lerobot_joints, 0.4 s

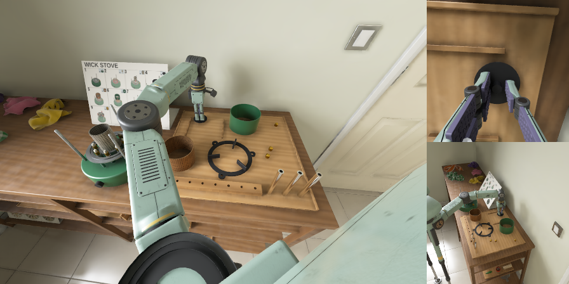R joints -3 101 94 55 79 93 69, 829 -279 40, 0 0 -100, 85 -52 0, 23. Torso joints 606. Base. Head -28 46. Camera 227 -38 506, 61 -33 -72, -47 -88 0
{"j1.pos": -3.0, "j2.pos": 100.8, "j3.pos": 93.5, "j4.pos": 55.2, "j5.pos": 79.2, "j6.pos": 93.2, "j7.pos": 69.1, "grip.pos": 19, "t1.pos": 605.6, "forward.pos": 0.0, "left.pos": 0.0, "turn_left.pos": 0.0, "pan.pos": -28.0, "tilt.pos": 46.0}

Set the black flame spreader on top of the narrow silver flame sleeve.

{"j1.pos": -3.0, "j2.pos": 100.8, "j3.pos": 93.5, "j4.pos": 55.2, "j5.pos": 79.2, "j6.pos": 93.3, "j7.pos": 69.1, "grip.pos": 6, "t1.pos": 605.6, "forward.pos": -0.2, "left.pos": 0.0, "turn_left.pos": 0.0, "pan.pos": -27.9, "tilt.pos": 46.0}
